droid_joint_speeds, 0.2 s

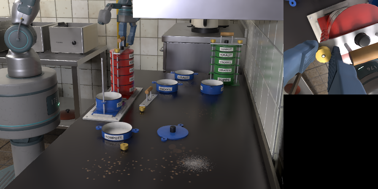R joints -15 16 107 -2 60 -122, 487 116 238, -5 -5 -100, -66 -74 7, 24. Torso joints 19. Base. Camera 770 -1426 505, -12 94 -32, 99 13 0

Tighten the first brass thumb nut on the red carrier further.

[-0.02, 0.00, 0.00, -0.02, 0.01, -0.13, 0.80, 0.000, 0.000, 0.000, 0.00]
